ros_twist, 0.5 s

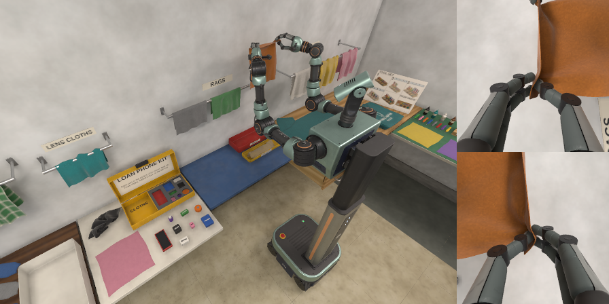R 678 -116 1596, 88 46 12, -13 -1 99, 0, tips 0 -6 147, 12 5 147, -12 5 148. L 671 76 1595, 84 -54 10, 12 1 -99, 0, tips 0 9 146, 12 -4 148, -12 -2 147. Base. Camera -389 951 2072, 61 -39 -69, -56 -83 -3

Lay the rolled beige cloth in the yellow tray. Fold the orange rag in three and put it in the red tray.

right_twist: {linear: {x: 0.000, y: 0.000, z: 0.000}, angular: {x: 0.00, y: 0.00, z: 0.00}}
right_gripper: {position: 0.000}
right_thumb: {thumb_x: 0.000, thumb_y: 0.000, thumb_z: 0.000}
right_index: {index_x: 0.000, index_y: 0.000, index_z: 0.000}
right_middle: {middle_x: 0.000, middle_y: 0.000, middle_z: 0.000}
left_twist: {linear: {x: 0.000, y: 0.000, z: 0.000}, angular: {x: 0.00, y: 0.00, z: 0.00}}
left_gripper: {position: 0.000}
left_thumb: {thumb_x: 0.000, thumb_y: 0.000, thumb_z: 0.000}
left_index: {index_x: 0.000, index_y: 0.000, index_z: 0.000}
left_middle: {middle_x: 0.000, middle_y: 0.000, middle_z: 0.000}
cmd_vel: {linear: {x: 0.000, y: 0.000}, angular: {z: 0.000}}
